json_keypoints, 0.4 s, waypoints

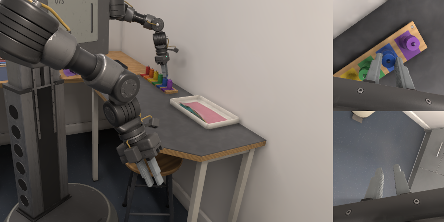R 608 -178 91, 52 5 -85, 84 10 53, 21. L 100 716 85, 26 7 -96, 25 -97 0, 25. Base. Camera 918 -718 563, -44 81 -40, 85 51 10
{"right": {"points": [545.6, -184.2, 192.6, 591.1, -179.6, 79.8, 625.6, -175.6, 101.3]}, "left": {"points": [69.0, 707.6, 200.8, 105.3, 693.9, 85.1, 94.0, 737.4, 85.1]}, "base": [0.0, 0.0, 0.000]}

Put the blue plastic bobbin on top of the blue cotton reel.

{"right": {"points": [545.6, -184.3, 192.5, 591.2, -179.7, 79.7, 625.7, -175.8, 101.2]}, "left": {"points": [68.9, 707.2, 190.8, 104.0, 698.2, 75.1, 95.1, 732.2, 75.1]}}
